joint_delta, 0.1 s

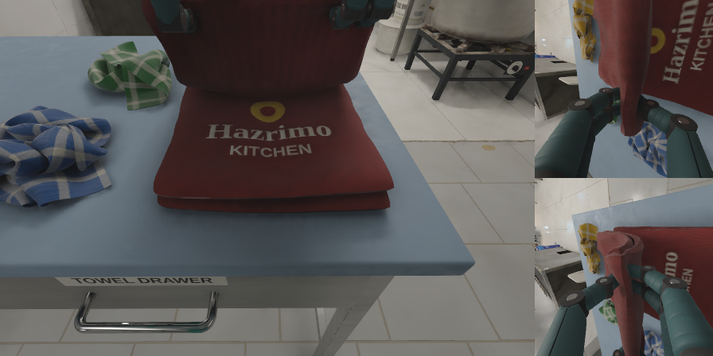R joints 90 50 -80 119 48 -81 -88, 510 -85 988, 65 1 -76, -76 -2 -65, 5, tips 0 -11 145, 12 10 146, -12 12 146. L joints 78 46 -66 118 43 -91 87, 507 82 985, 64 0 -77, -77 -2 -64, 5, tips 0 19 145, 12 -3 146, -12 -3 146. Torso joints 486. Base. Head 0 45. Camera 190 0 1046, 71 0 -70, 0 -100 0

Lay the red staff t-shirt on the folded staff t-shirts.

R489497482527478492531495t500524487i500481491m500482492 L488499480527481494530495t500475488i500518490m500518490 B500500500
